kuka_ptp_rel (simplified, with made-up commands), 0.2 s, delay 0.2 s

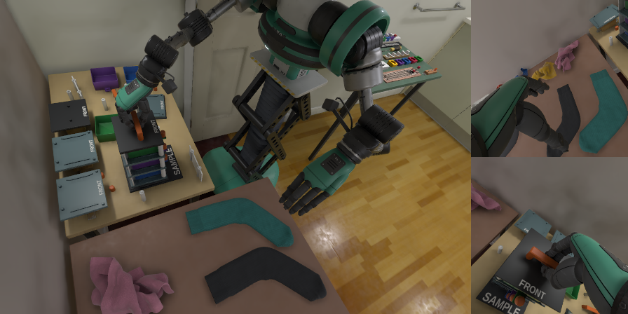R joints 59 6 -49 73 20 -87 53, 602 0 1037, -6 7 -100, 98 -16 -7, 0, tips 19 43 122, 24 57 125, 6 49 122, -10 43 56, -22 41 51. L joints -2 43 36 125 54 -97 2, 381 431 1108, 0 0 -100, -100 0 0, 96, tips 15 12 123, 21 -106 124, 4 -106 126, -13 -107 122, -28 -104 102. Torso joints 365. Base. Camera 752 502 1599, -47 -38 -80, -78 60 18

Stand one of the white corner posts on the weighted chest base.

R: PTP_REL {A1 0.14, A2 -0.08, A3 0.08, A4 -0.23, A5 0.18, A6 -0.14, A7 -0.12}
R: GRIP(9.6)
R: SET_thumb({thumb_x 0.0, thumb_y -4.2, thumb_z 0.2})
R: SET_index({index_x 0.0, index_y 3.8, index_z -0.1})
R: SET_middle({middle_x 0.9, middle_y 4.4, middle_z 0.4})
L: PTP_REL {A1 0.04, A2 0.03, A3 -0.06, A4 -0.01, A5 -0.01, A6 0.00, A7 0.04}
